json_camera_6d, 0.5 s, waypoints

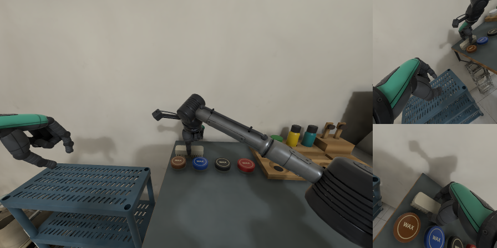R 12 94 547, 2 92 40, 9 -40 91, 18, tips 15 23 124, 16 68 126, 6 44 64, -10 41 57, -22 41 52. L -289 71 315, 20 79 58, -25 61 -75, 14, tips 15 -26 124, 15 -68 125, 6 -43 74, -10 -40 66, -21 -39 60. Base. Head 6 10. Camera 343, -2 -92 -40
{"right": {"position": [0.012, 0.094, 0.547], "rotation": [-0.996, -0.015, 0.094, 0.092, -0.401, 0.911], "gripper": 0.018, "thumb": [0.015, 0.023, 0.124], "index": [0.016, 0.068, 0.126], "middle": [0.006, 0.044, 0.064], "ring": [-0.010, 0.041, 0.057], "little": [-0.022, 0.041, 0.052]}, "left": {"position": [-0.289, 0.071, 0.315], "rotation": [0.947, 0.000, -0.321, -0.254, 0.612, -0.749], "gripper": 0.014, "thumb": [0.015, -0.026, 0.124], "index": [0.015, -0.068, 0.125], "middle": [0.006, -0.043, 0.074], "ring": [-0.010, -0.040, 0.066], "little": [-0.021, -0.039, 0.060]}, "base": [0.000, 0.000, 0.000], "head": [0.105, 0.174]}

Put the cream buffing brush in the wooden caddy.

{"right": {"position": [0.021, 0.065, 0.532], "rotation": [-0.996, -0.015, 0.093, 0.091, -0.402, 0.911], "gripper": 0.004, "thumb": [0.016, 0.037, 0.121], "index": [0.017, 0.054, 0.122], "middle": [0.006, 0.045, 0.063], "ring": [-0.010, 0.042, 0.056], "little": [-0.021, 0.041, 0.051]}, "left": {"position": [-0.289, 0.071, 0.315], "rotation": [0.947, 0.000, -0.321, -0.254, 0.612, -0.749], "gripper": 0.014, "thumb": [0.015, -0.026, 0.124], "index": [0.015, -0.068, 0.125], "middle": [0.006, -0.043, 0.074], "ring": [-0.010, -0.040, 0.066], "little": [-0.021, -0.039, 0.060]}, "base": [0.000, 0.000, 0.000], "head": [0.105, 0.175]}
